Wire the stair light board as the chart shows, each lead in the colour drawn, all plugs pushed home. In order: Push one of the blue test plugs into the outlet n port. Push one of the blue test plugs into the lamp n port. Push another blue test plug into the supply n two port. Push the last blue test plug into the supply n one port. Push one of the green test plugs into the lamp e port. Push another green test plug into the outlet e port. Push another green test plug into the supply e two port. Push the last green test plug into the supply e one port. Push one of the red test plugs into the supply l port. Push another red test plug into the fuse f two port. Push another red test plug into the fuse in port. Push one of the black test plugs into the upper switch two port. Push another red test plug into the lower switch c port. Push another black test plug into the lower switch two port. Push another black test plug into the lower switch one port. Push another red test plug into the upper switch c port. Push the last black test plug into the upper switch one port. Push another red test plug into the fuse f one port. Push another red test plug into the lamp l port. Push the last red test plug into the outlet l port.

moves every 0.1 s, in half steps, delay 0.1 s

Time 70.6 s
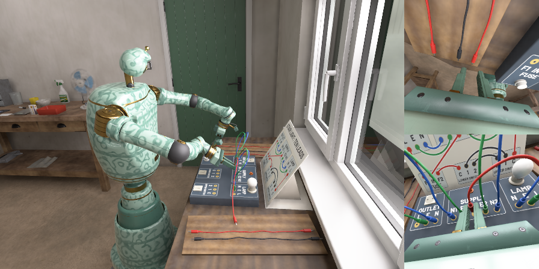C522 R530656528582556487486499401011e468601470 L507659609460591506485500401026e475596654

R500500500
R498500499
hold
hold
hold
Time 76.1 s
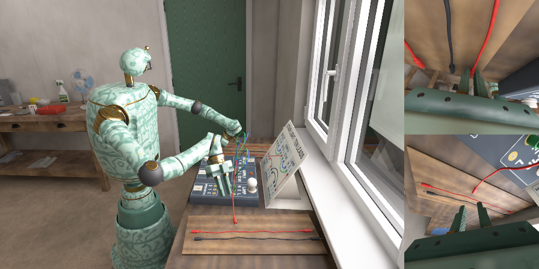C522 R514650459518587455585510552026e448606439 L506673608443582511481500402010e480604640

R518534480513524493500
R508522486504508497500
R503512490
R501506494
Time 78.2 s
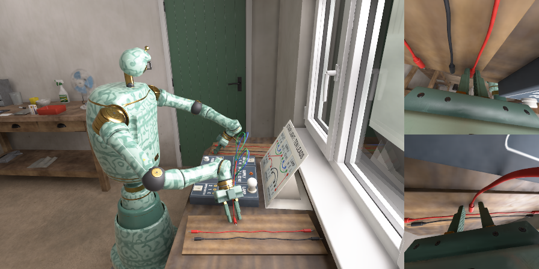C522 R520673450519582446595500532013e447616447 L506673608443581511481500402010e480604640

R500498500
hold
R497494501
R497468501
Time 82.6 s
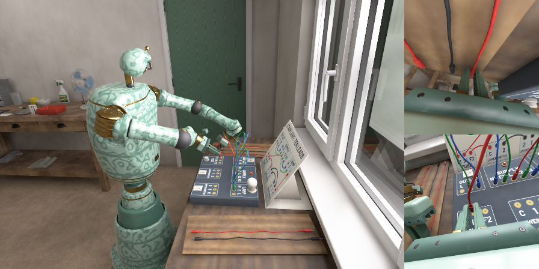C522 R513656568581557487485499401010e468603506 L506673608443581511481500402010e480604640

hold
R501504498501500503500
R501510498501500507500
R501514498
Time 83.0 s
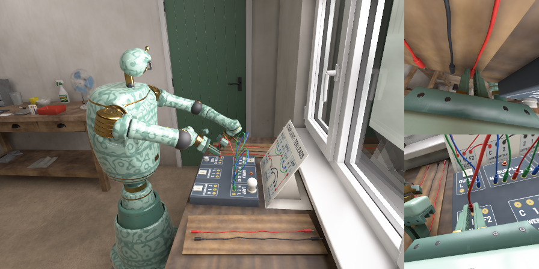C522 R513657567581558487485499401010e468603506 L506673608443581511481500402010e480604640

R500518500501500503500
R500516500
R498510499
R498508499
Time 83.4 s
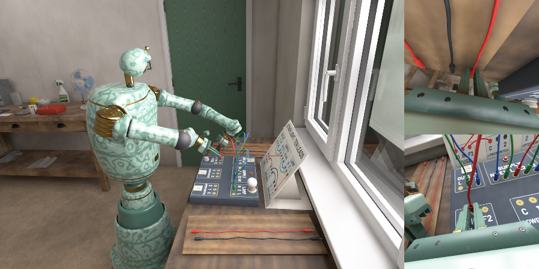C522 R513659567580559488485499401010e468604506 L506673608443582511481500402010e480604640

hold
hold
hold
R498514499
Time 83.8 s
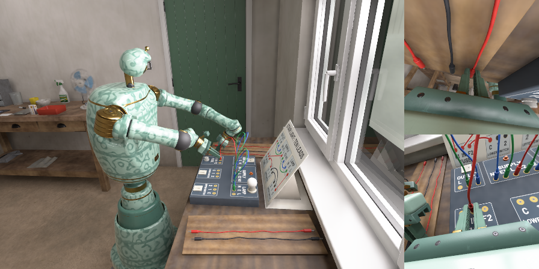C522 R513660567580559488485499401010e467604506 L506673608443581511481500402010e480604640

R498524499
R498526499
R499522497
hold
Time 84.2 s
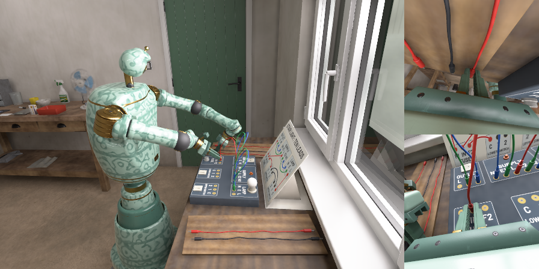C522 R513662567581558488485499401010e467605507 L505673608443582511481500402010e480604640

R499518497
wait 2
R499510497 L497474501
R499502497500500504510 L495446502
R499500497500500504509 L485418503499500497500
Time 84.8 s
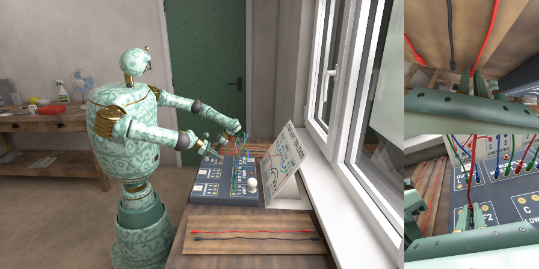C522 R513662567580558488485500401010e467605506 L505670608444582511481500402011e480603641

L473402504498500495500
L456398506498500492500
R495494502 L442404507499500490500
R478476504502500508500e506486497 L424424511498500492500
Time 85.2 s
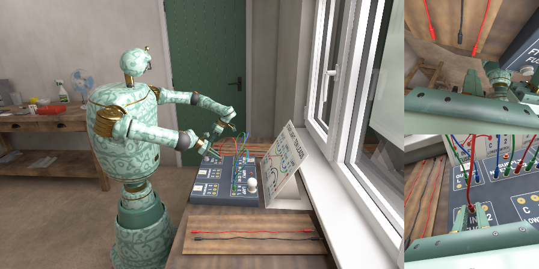C522 R513662567580559488485499401019e467605506 L499651609449585510480500402000e478592653

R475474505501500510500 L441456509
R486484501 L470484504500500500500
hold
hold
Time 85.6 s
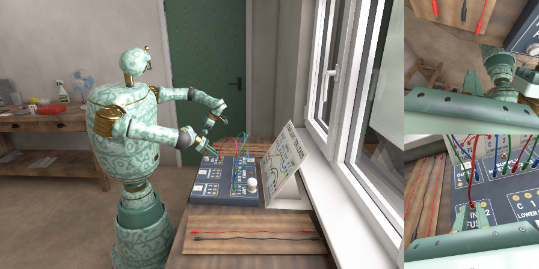C522 R510658568577563488485499401019e468603505 L489643610452587510480500402000e471586662

hold
R491494495501500503500 L503502499
R455470474502500517500 L520516497500500496500
R418448446506500531506 L542532493498500492500
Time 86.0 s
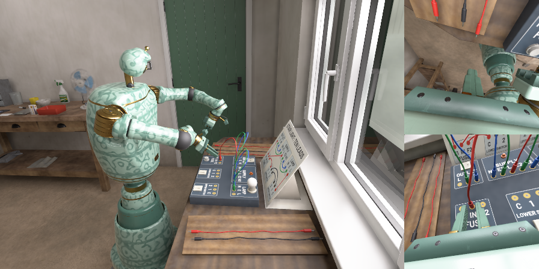C522 R508657567576564488485499401019e468603505 L490644610452587510480500402000e472586662

R412450419506500531500 L555548491497500489500
R430468398503502524500 L557556492498500487526
R450486387501502519500 L541552495499500490500
R461494379500502513500 L522540498499500493500
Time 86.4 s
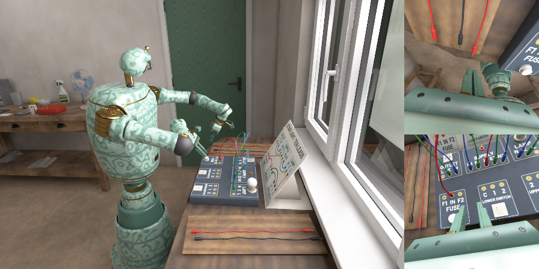C522 R492649550561578492486501401025e470601486 L501654609458590508480500402018e474592657

R468498374499502511500 L504524497498500495500
R471498373500500513500 L493514501
R475500373504500527500 L493506501
R478500372504502539500 L493504501
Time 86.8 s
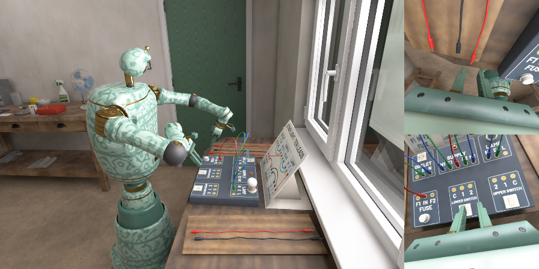C522 R485648524554584493486500401025e466598460 L502659609460591508480500402026e474596656

R480500373505502546500
R479500375507500547500
R477502374506500540500
R475508373505500532500
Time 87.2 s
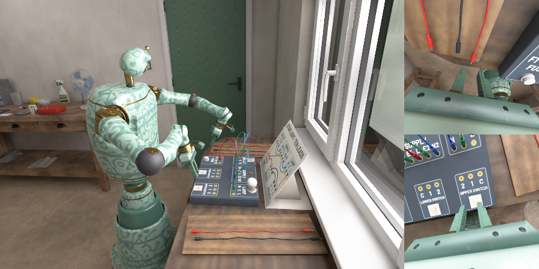C522 R481648498525597497485500401025e449591434 L501659609460591508480500402026e473596656

R480512373504500530500
R488512375504498531500
R498512376503494533500
R506512378502490535500
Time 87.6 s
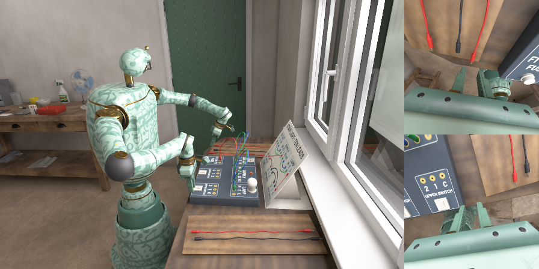C522 R478650472503600500486501401025e430587419 L501659609460591508480500402026e473596656

R514514378502488535500
R518514378502486535500
R522516380501486537500
R522518387499486536500
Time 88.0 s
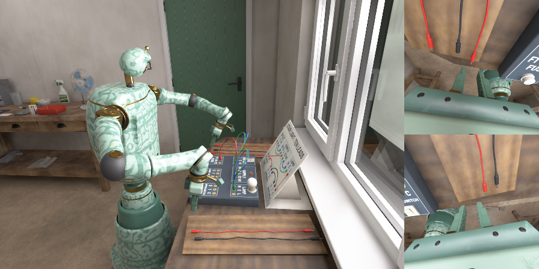C522 R480654446477597502495501400025e427585418 L501659609460591508480500402026e473596656

R520520408498488529500
R514520437498490520500
R504518468
R494516490
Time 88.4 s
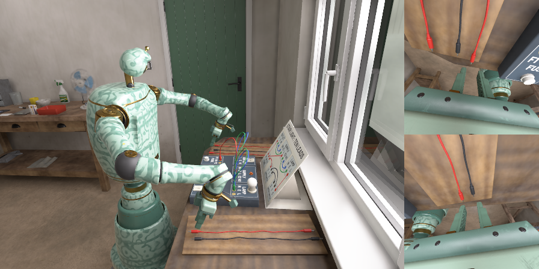C522 R484658429459591501502502400025e436588423 L501659609460591508480500402026e473596656

R491510500
R493506501
hold
hold
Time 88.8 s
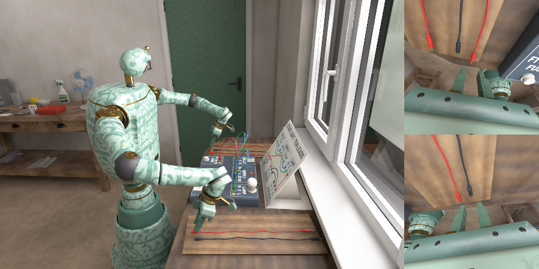C522 R482660429460591500502501400025e436589423 L501659609460591508480500402026e473596656

hold
R503528499498502520500 L497528501504502518500
R507554499499504536500 L496556503507504533500
R509562500499504531500 L499566502506504531500
R504548500499502515500 L499552502503502515500
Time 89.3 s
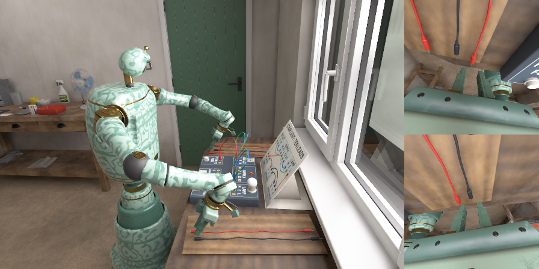C522 R483665429448586500501500400025e444593429 L501665609450586511479500402026e476599650

R496534500 L495536502
R496524500 L497524501
R500514500 L500514500
R502506501500500500500
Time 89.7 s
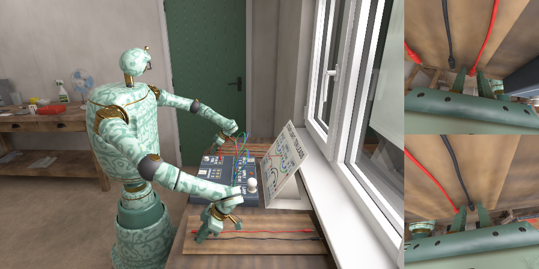C522 R483673428443582500500500400025e449599437 L500674609444582512478500402026e478604645

hold
hold
R502502501501500498490 L501502498500500500489
R502500501501500498475 L501498498500500500474
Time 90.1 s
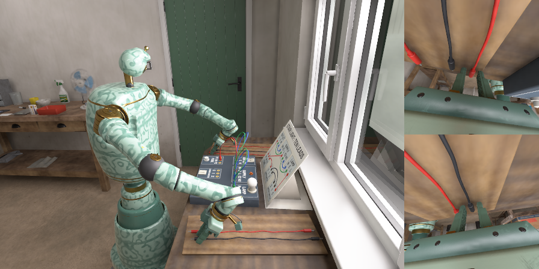C522 R483673428442582500500500400025e450599437 L500674609444582512478500402026e478604645

R502498501
hold
hold
L499494502
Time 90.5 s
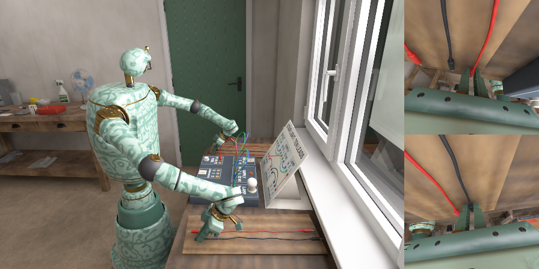C522 R484673428443582500499500400011e449599437 L501674609444582513478500402011e478604645

L496474503
L493450501
L486424501499500497500
L479404505499500497500
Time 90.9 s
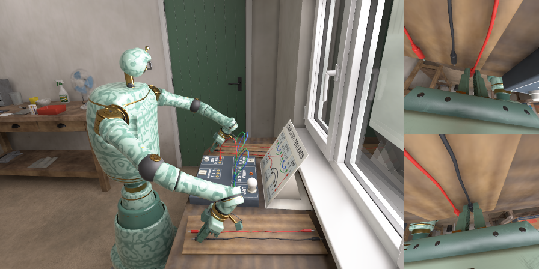C522 R484673428443582500499500400011e449599437 L500669609444582512478500402011e478601647

L470396504498500492500
L460400506497500489500
L438420510499500490500
L417440514499500493500
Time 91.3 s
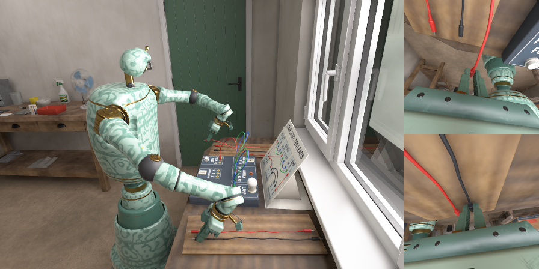C522 R484673428443582500499500400011e449599437 L495648610450586511478500402010e474589658

L401460515499500497500
L395474514498500499500
L401486515
L423492508500500500500
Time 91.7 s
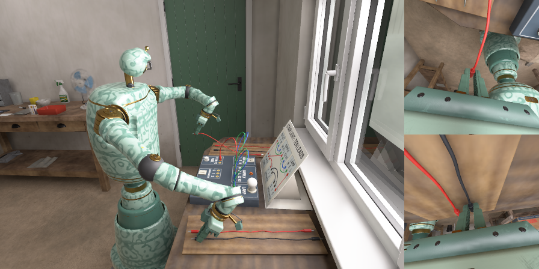C522 R484673428443582500499500400011e449599437 L476639613455589510478500402010e464583669

L483494484498496487500
L547494455494492474500
L587492431492492459500
L596494420491492450500
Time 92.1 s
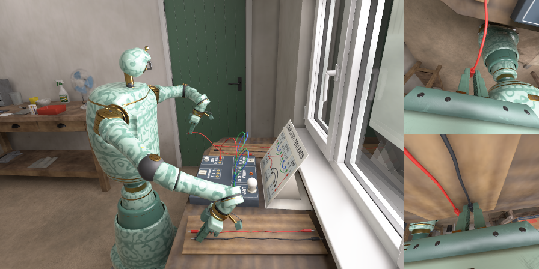C522 R483673429443582500500500400011e449599437 L472638610463592507481500402010e461582671

L591498408491494441500
L581502400490496433500
L568508391489498428500
L557512385486500424500
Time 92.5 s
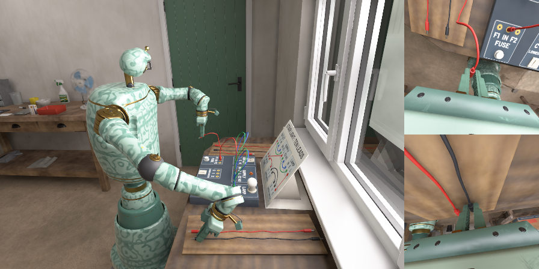C522 R484673428443582500500500400011e449599437 L490637591501600501485501401010e472586661

L553518385486502420500
L553524392487502415500
L559542416486500417500
L558556443486502424500
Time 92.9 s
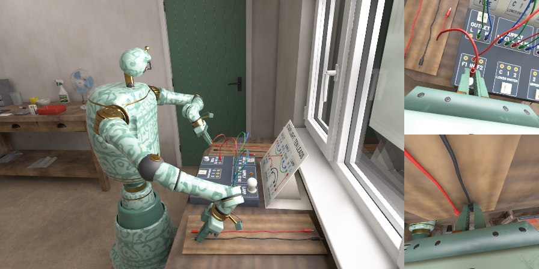C522 R484673428443582500500500400011e449599437 L502641568553585493485501401010e480598645

L539554469490504447500
L517544484494504469500
L506534494498502487500
L501524498
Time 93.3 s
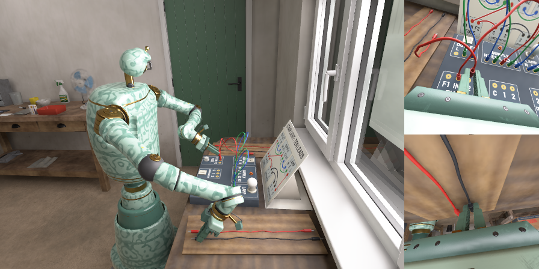C522 R484673428443582500500500400011e449599437 L511652560581558487484500401010e477611639

L499514502501500498500
L499510502
hold
hold
